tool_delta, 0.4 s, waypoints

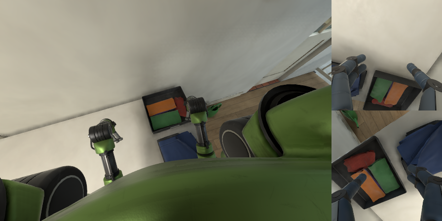R 154 693 326, 0 100 0, -8 0 -100, 90, tips 0 -54 146, 12 53 147, -12 53 147. L -314 694 183, 1 100 0, -54 0 84, 89, tips 0 54 145, 12 -53 147, -12 -52 147. Base. Camera 955, 0 90 44, 100 0 0

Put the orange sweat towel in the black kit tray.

R499498501500500500501t500500500i500500500m500500500 L499502501500500500501t500500500i500500500m500500500 B461500500
